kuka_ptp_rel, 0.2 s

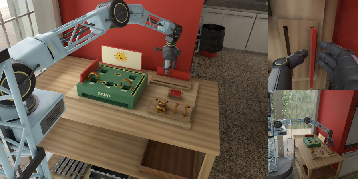R joints 21 74 -20 42 25 60 -33, 906 -442 84, 11 -1 -99, 99 -9 12, 27, tips 0 -27 176, 30 24 178, 0 24 178, -30 24 178. Torso joints 575. Camera -403 -508 777, 81 18 -56, 24 -97 4

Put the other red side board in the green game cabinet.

GRIP(23.7)
SET_thumb({thumb_x 0.0, thumb_y 3.3, thumb_z 0.0})
SET_index({index_x 0.0, index_y -2.6, index_z 0.1})
SET_middle({middle_x 0.0, middle_y -2.3, middle_z 0.2})
SET_ring({ring_x 0.0, ring_y -3.1, ring_z 0.1})
